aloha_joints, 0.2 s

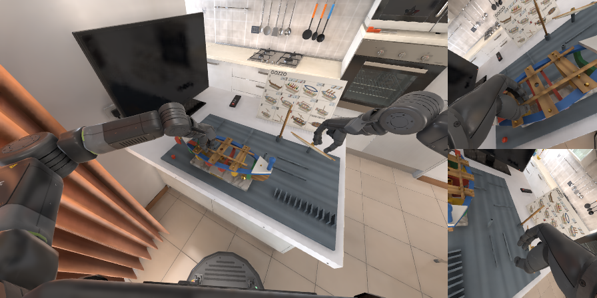R joints 87 76 -80 114 79 -62 22, 451 -323 1114, 0 0 -100, 95 31 0, 24, tips 15 28 124, 23 66 125, 7 66 126, -10 40 66, -21 39 59. L joints 78 42 -80 111 57 -67 47, 481 88 1052, -1 -3 -100, -90 43 0, 5, tips 16 -36 125, 24 -55 125, 7 -56 126, -10 -41 62, -21 -40 56. Torso joints 395. Base. Head 3 47. Camera 71 3 1486, 68 3 -73, 5 -100 0
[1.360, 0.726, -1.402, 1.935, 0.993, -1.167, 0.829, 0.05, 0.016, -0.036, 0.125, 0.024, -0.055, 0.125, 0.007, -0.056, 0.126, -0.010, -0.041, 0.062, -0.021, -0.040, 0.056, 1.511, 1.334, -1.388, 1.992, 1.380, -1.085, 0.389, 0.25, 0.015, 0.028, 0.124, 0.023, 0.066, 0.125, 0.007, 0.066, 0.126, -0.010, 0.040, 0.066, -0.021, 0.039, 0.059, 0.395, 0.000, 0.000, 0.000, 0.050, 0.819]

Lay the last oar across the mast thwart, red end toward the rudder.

[1.360, 0.726, -1.401, 1.935, 0.993, -1.167, 0.829, 0.00, 0.016, -0.041, 0.124, 0.023, -0.053, 0.124, 0.007, -0.054, 0.125, -0.010, -0.041, 0.061, -0.021, -0.040, 0.056, 1.511, 1.334, -1.388, 1.992, 1.380, -1.085, 0.389, 0.25, 0.015, 0.028, 0.124, 0.024, 0.067, 0.126, 0.006, 0.066, 0.126, -0.010, 0.040, 0.065, -0.021, 0.039, 0.059, 0.395, 0.000, 0.000, 0.000, 0.048, 0.818]
